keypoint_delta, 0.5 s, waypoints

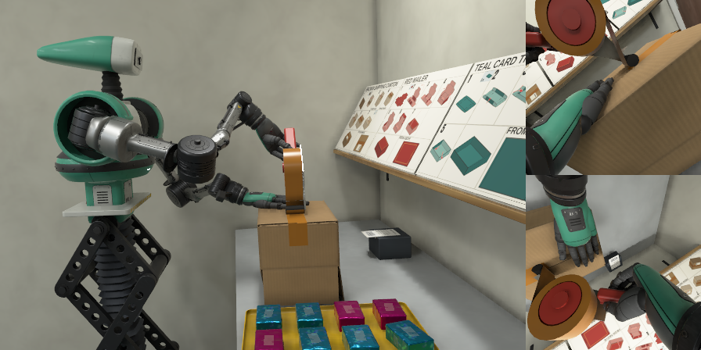R 82 123 1314, 75 39 -53, 15 69 71, 17, tips 16 29 125, 21 60 124, 4 63 125, -12 58 121, -28 60 109. L 30 338 1293, 45 89 -8, -88 46 13, 29, tips 55 -104 74, 27 -143 97, 5 -153 102, -17 -144 98, -39 -123 86. Base. Camera 503, -1 14 99, 100 6 0

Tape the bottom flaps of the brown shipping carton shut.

R503480533502530525497505508t511535485i499492498m500493498r500498499l501497499 L433474525469507501462523486t501499500i500500501m500505505r501503503l499500499 B500500500
